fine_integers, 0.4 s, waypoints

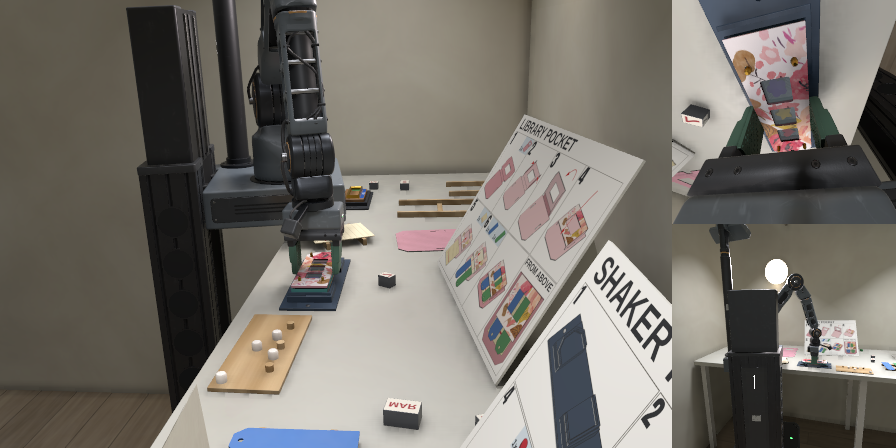R 115 -325 37, 0 0 -100, -99 17 0, 57. Base. Camera 120 -1320 401, 3 96 -28, 100 -5 -5
11472,-32451,3683,20241,-24022,17,5720,0,0,0

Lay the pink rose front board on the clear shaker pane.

11469,-32450,3679,20240,-24022,25,7094,24,-3,3
